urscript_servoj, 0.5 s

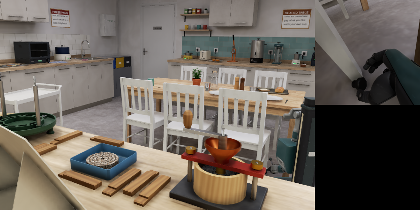R joints 36 21 -67 66 -23 -54 160, 677 -100 56, 70 37 -61, 45 -89 -1, 46, tips 15 16 124, 24 77 125, 6 77 125, -10 40 66, -22 39 60. Torso joints 44. Base. Camera -1865 1095 1357, 97 -3 -24, -2 -100 1
servoj([0.6275, 0.3748, -1.1634, 1.1588, -0.4032, -0.9403, 2.7864])
rq_move(132)
set_thumb([0.015, 0.016, 0.124])
set_index([0.024, 0.077, 0.125])
set_middle([0.006, 0.077, 0.125])
set_ring([-0.010, 0.040, 0.066])
set_little([-0.022, 0.039, 0.060])
set_torso([0.044])
set_base([0.000, 0.000, 0.0000])

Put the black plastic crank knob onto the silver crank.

rq_move(74)
set_thumb([0.015, -0.011, 0.123])
set_index([0.016, 0.104, 0.124])
set_middle([0.006, 0.043, 0.078])
set_little([-0.022, 0.040, 0.060])
